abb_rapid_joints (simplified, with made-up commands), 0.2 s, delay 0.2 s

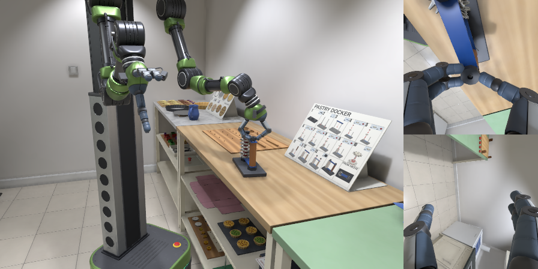R joints 35 9 121 0 -106 -1, 533 -537 375, 74 -50 -45, 37 -25 89, 126, tips 0 -75 146, 12 74 147, -12 74 147. L joints -24 21 75 -25 -66 -139, 614 28 151, -2 0 -100, 97 22 -2, 20, tips 0 20 129, 12 -18 131, -12 -17 130. Torso joints 824. Base. Camera 966 -1069 482, -46 85 -26, 88 48 1
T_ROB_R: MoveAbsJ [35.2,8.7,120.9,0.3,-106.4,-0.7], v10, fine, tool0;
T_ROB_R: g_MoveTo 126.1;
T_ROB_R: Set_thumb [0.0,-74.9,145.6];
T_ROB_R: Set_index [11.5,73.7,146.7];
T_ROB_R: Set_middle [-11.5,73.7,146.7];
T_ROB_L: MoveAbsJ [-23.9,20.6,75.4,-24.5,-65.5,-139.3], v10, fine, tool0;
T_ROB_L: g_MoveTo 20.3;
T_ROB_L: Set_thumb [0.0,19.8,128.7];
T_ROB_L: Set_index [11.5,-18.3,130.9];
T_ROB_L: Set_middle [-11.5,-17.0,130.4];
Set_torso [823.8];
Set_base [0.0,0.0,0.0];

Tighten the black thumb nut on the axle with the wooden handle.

T_ROB_R: MoveAbsJ [35.2,8.8,120.8,0.2,-106.4,-0.7], v10, fine, tool0;
T_ROB_R: Set_index [11.5,73.6,146.8];
T_ROB_R: Set_middle [-11.5,73.6,146.8];
T_ROB_L: MoveAbsJ [-21.4,18.3,78.7,-10.1,-58.0,-164.6], v300, fine, tool0;
T_ROB_L: g_MoveTo 5.5;
T_ROB_L: Set_thumb [0.0,12.0,124.8];
T_ROB_L: Set_index [11.5,-10.7,127.9];
T_ROB_L: Set_middle [-11.5,-11.7,128.4];
